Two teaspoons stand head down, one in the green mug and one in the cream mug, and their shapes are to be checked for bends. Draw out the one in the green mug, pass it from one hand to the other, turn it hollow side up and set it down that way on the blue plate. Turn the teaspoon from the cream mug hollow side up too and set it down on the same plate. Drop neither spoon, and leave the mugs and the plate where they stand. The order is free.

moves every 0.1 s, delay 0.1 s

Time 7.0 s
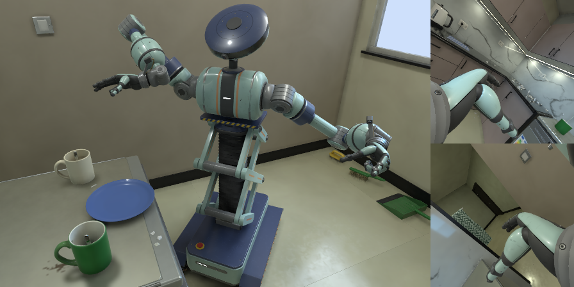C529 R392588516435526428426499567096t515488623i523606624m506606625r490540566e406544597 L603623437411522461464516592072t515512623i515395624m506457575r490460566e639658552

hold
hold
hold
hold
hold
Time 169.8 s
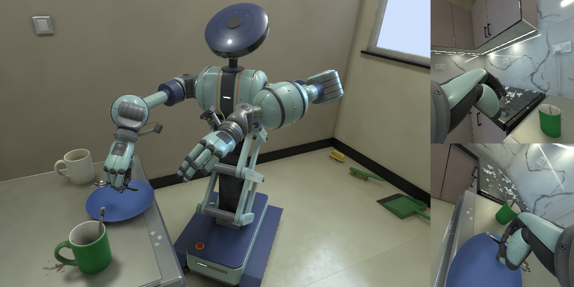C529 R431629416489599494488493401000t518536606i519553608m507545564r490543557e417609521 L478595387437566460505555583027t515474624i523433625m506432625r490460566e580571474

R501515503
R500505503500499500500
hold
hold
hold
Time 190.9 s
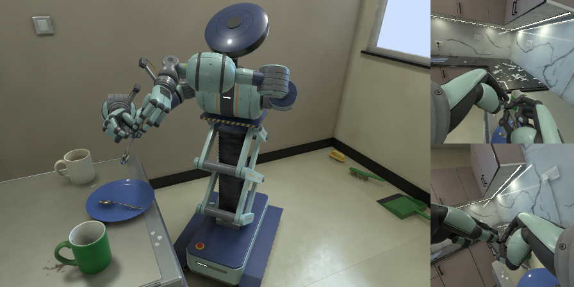C529 R441591428569542441455461420000t517536606i519553608m507544564r490543557e400632540 L443586430444572458458519589000t515459624i524448626m506445625r490457557e542567480

Lt500509500i500491500m500492500r500501502
Lt500512501i500489500m500490500r500501505
Lt500511501i500490500m500491500r500501505
Lr500501505
Lm500498500r500501504
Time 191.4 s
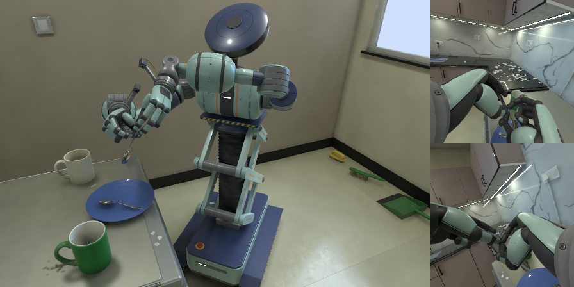C529 R441591428569542441455461420000t518536606i519553608m507544564r490543557e400632540 L443586430444572458458519589022t515471624i524435625m506434625r490459562e541567480

Lr500501503
hold
L501498502
L505490503
L511480505
L520475504
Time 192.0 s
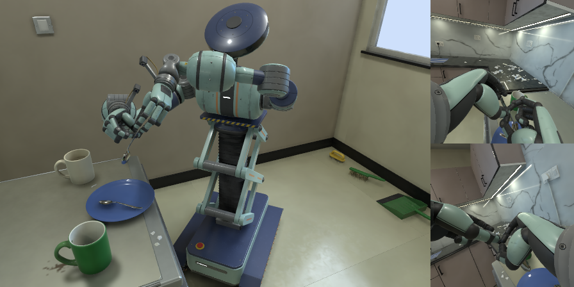C529 R441591428569542441455461420000t518536606i519553608m507544564r490543557e400632540 L444583430444572458458519589025t515473625i524434625m506433625r490460566e542567480

L528475502e518493499
L539478498e529495496
L545484495e536500493
R500502502502500504500 L541489495e531503493
R499505502505499508500 L530492496
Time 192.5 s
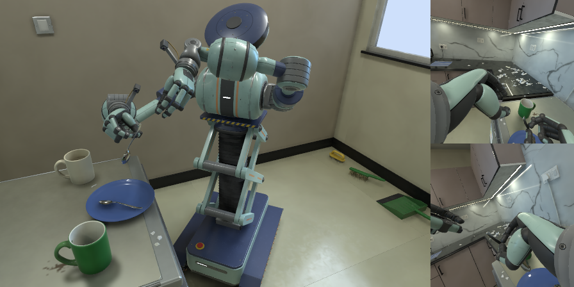C529 R441591428568544441456461419000t518536606i519553608m507544564r490543557e399632540 L463572429444572458458519589025t515473625i524434625m506433625r490460566e561562479

R497508503507499511500 L515496499
R497511503508499514500 L505498501
R497512503509499516500
R497512503509499516500
R497512503509499516500
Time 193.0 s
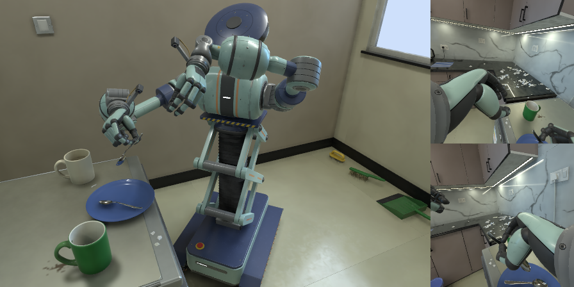C529 R439597428557565449466463414000t518536606i519553608m507544564r490543557e398626539 L467571428444572458458519589025t515473625i524434625m506433625r490460566e565562478

R497512503509498516500
R498511503509498516500
R498512503509499516500
R498512502509499516500e508484489
R499512502509499516500e509485489
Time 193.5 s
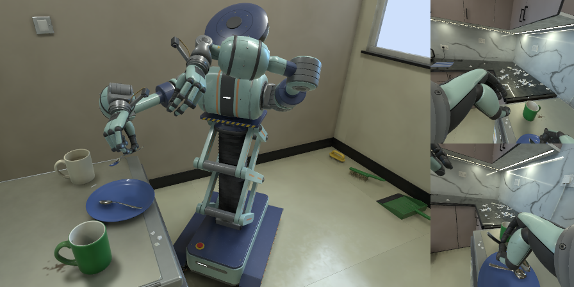C529 R436606429533587464479470407000t518536606i519553608m507544564r490543557e399616537 L467571428444572458458519589025t515473625i524434625m506433625r490460566e564562479

R499512502509499516500e511487488
R499513503509499516500e512488487
R498513503509499516500
R498514502509499515500
R499514502509499515500
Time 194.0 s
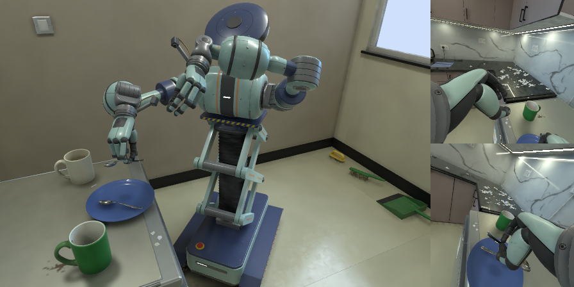C529 R434613430509597478487480403000t518536606i519553608m507544564r490543557e401610534 L467571428444572458458519589025t515473625i524434625m506433625r490460566e564561478

R499518502509499515500
R500526502508499514500
R499534502506499511500
R500533502503499506500
R500525502501500503500
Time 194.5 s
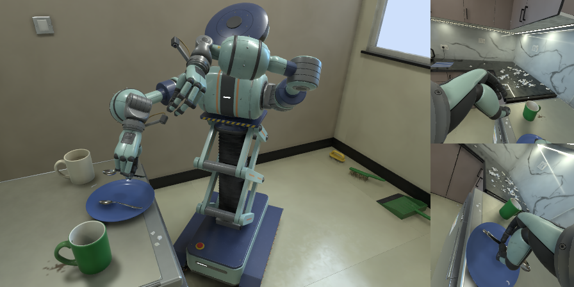C529 R433629431486599492492491401000t518536606i519553608m507544564r490543557e405611530 L467571428444572458458519589025t515473625i524434625m506433625r490460566e564562478

R501513502
hold
R501499502
hold
R500500502
R501504501499498499500
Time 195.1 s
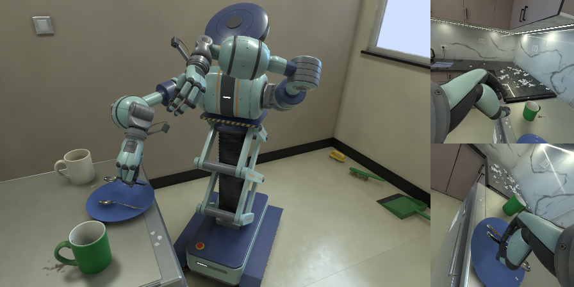C529 R432632431485599492492491401000t518536606i519553608m507544564r490543557e405613530 L467571428444572458458519589025t515473625i524434625m506433625r490460566e564562478

R501509501498497499500
R501511502498497499500
R501511502497498498500e499509502
R501512501497497498500
R501512501497497498500
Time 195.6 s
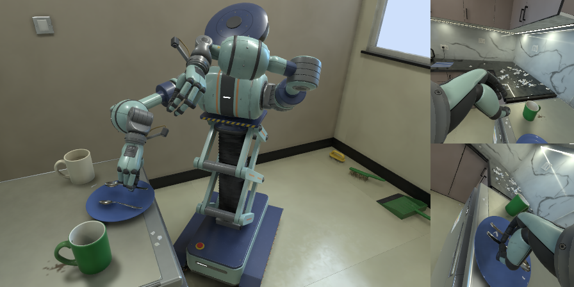C529 R433637431488599489495488401000t518536606i519553608m507544564r490543557e403616532 L467571428444572458458519589025t515473625i524434625m506433625r490460566e564562478

R501511501497497499500t500503499i501495497
R501510501498498499500
R501506501499499499500
hold
R501499502
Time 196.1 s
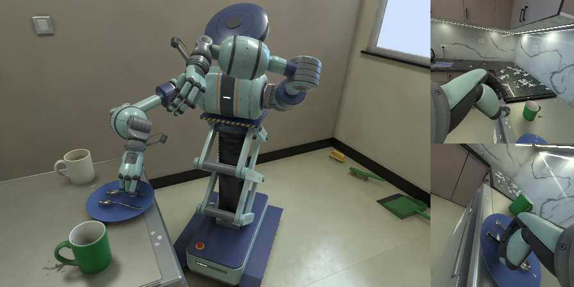C529 R433643430490598484499484401000t518536606i519553608m507544564r490543557e401621535 L467571428444572458458519589025t515473625i524434625m506433625r490460566e564562478

hold
Rt500503499i501497498
Rt500501499i500499499
Rt500499500i500501500
hold
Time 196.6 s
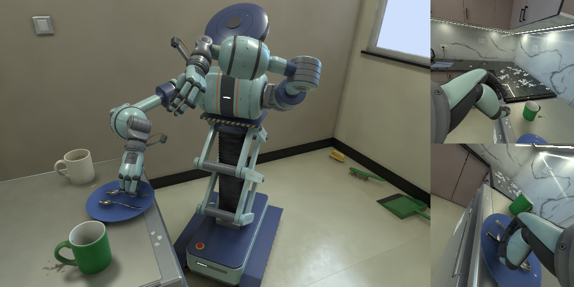C529 R433643430491598484499484401000t518536606i519553608m507544564r490543557e401621535 L467571428444572458458519589025t515473625i524434625m506433625r490460566e564562478

Rt500498500i500501500
Rt500497500i499505500m500499503r500499502
Rt500494501i499509500m500500506r500499505
Rm500500503r500499505
Rt500498500m499500506r500499505
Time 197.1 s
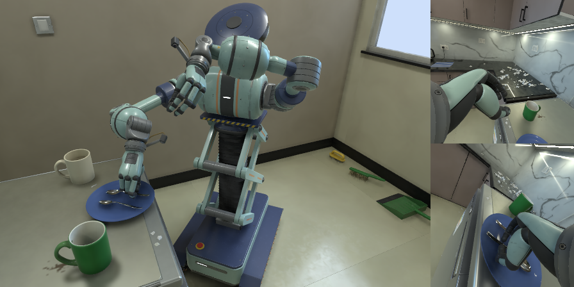C529 R433643430491598484499484401004t518532607i518559608m507543567r490542560e401621535 L467571428444572458458519589025t515473625i524434625m506433625r490460566e564562478

Rt500501499r500499504
R501497501m500500504
R501489501m500500502
R501479501
R500472503
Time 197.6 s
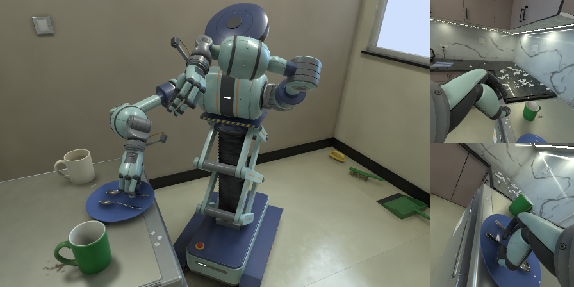C529 R433641430491598484499484401007t518531606i518563608m506543573r490540565e401620535 L467571428444572458458519589025t515473625i524434625m506433625r490460566e564562478

R500469505
R500466511
R499463518
R498463524e494484505
R498465527e493484507
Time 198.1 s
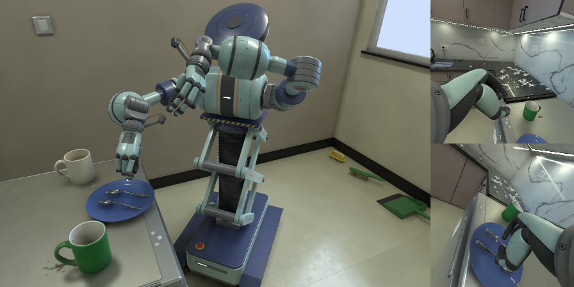C529 R433625434491598484499484401007t518531606i518563608m506543574r490541566e400612535 L467571428444572458458519589025t515473625i524434625m506433625r490460566e564562478

R498471523
R499479517
R500491510
hold
hold
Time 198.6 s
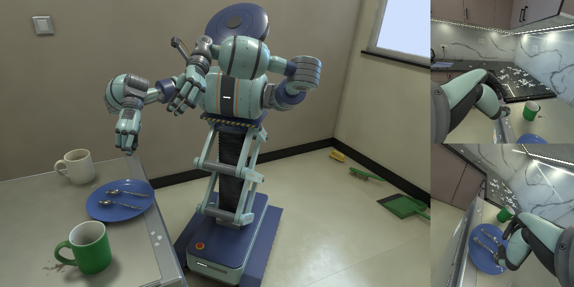C529 R432613444490598484499484401007t518531606i518563608m506543574r490541566e396606539 L467571428444572458458519589025t515473625i524434625m506433625r490460566e564562478

R501499501
hold
hold
hold
hold
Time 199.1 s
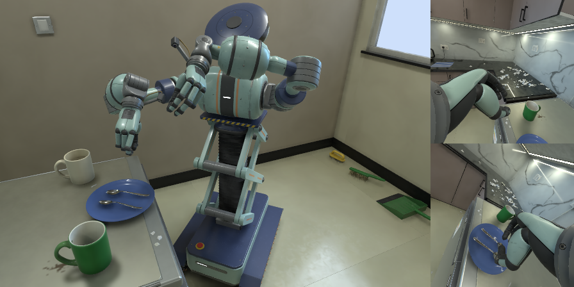C529 R432613444490598484499484401007t518531606i518563608m506543574r490541566e396606539 L467571428444572458458519589025t515473625i524434625m506433625r490460566e564562478

hold
hold
hold
hold
hold
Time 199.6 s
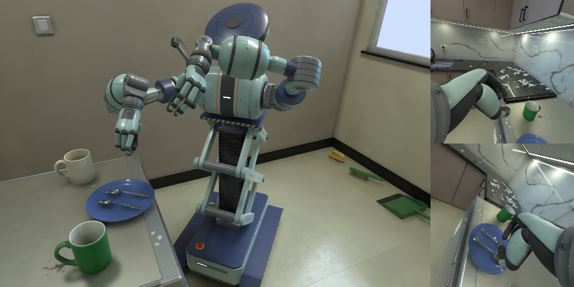C529 R432613444490598484499484401007t518531606i518563608m506543574r490541566e396606539 L467571428444572458458519589025t515473625i524434625m506433625r490460566e564562478

done
